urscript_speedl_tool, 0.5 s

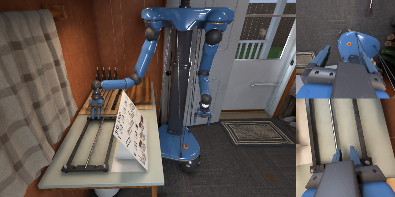R -371 701 949, 0 83 -56, -100 -1 -1, 29. L 420 836 1050, 0 100 0, -98 0 18, 94. Base. Camera 1549, 0 50 86, 100 1 0

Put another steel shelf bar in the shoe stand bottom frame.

speedl(in_tool([-0.186, 0.067, -0.137, -0.01, 0.01, 0.01]), a=5) # right
rq_move(193) # right
speedl(in_tool([0.000, 0.000, 0.000, 0.00, 0.00, 0.00]), a=5) # left
rq_move(0) # left
set_base([0.000, 0.000, 0.000])
